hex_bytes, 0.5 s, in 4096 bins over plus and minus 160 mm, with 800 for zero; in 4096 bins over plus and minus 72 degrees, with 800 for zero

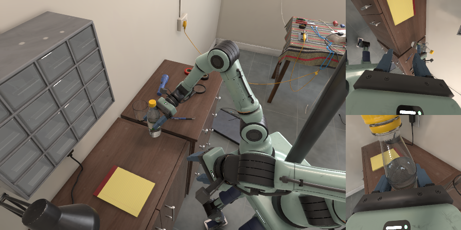R -101 744 639, -69 34 -63, -67 0 74, 60. L 71 555 306, -41 78 46, -44 -62 65, 55. Camera 1668, 0 74 68, 100 0 0

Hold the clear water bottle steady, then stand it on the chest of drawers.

86F43D92595B8017816687669C5A068EE7EE9616A2
